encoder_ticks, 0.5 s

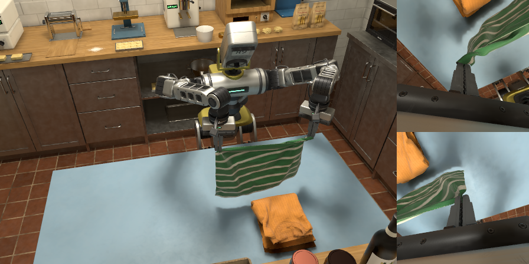R joints 126 25 -108 63 -60 103 46, 514 -180 1127, 0 0 -100, -17 -99 0, 3. L joints 124 26 -103 63 -64 105 -7, 512 180 1127, 0 0 -100, -70 -71 0, 2. Torso joints 348. Base. Camera 1424 -397 1932, -78 12 -62, 18 98 -2
3481,2330,818,2761,1361,3224,2571,3,3455,2339,872,2766,1324,3248,1968,2,348,0,0,2048

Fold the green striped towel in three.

3466,2387,811,2887,1350,3166,2625,4,3448,2392,844,2888,1328,3182,2019,1,348,0,0,2048
